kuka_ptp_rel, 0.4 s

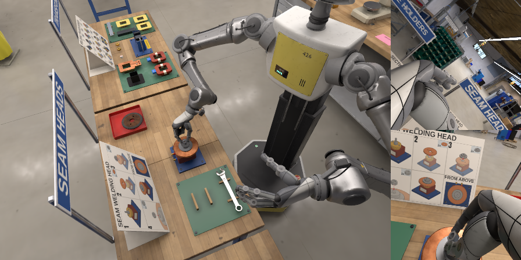R joints 39 61 -71 127 12 -73 127, 579 -214 157, 19 36 -91, 84 -54 -4, 6, tips 16 35 134, 17 65 135, 7 48 68, -11 47 60. L joints 27 62 -11 123 71 -31 99, 647 224 534, 16 -99 -4, -98 -17 6, 104, tips 9 10 133, 25 -112 135, 7 -113 135, -11 -113 131. Torso joints 858. Base. Camera 927 370 1121, -35 -49 -80, -75 65 -7

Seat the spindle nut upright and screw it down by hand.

R: PTP_REL {A1 -12.60, A2 1.66, A3 7.21, A4 -3.23, A5 -15.06, A6 17.84, A7 10.18}
R: GRIP(0.0)
